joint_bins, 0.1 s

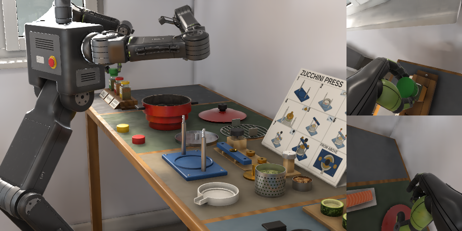R joints 95 56 -77 111 -102 73 -146, 499 -194 234, 0 1 -100, 92 38 0, 30, tips 16 16 107, 16 78 107, 6 43 75, -10 40 66, -21 39 59. L joints 111 39 -121 92 92 -100 162, 493 304 131, 12 -6 -99, 40 -91 11, 39, tips 15 -18 124, 24 -72 125, 6 -72 125, -10 -43 56, -22 -42 51. Torso joints 434. Base. Camera -1132 -1718 611, 68 68 -27, 70 -71 -1

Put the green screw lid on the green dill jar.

128 128 128 128 128 128 128 80 128 128 128 128 128 128 128 128 128 128 128 128 128 128 128 127 127 128 127 127 129 128 64 128 128 128 128 128 128 128 128 128 128 128 128 128 128 128 128 128 128 128
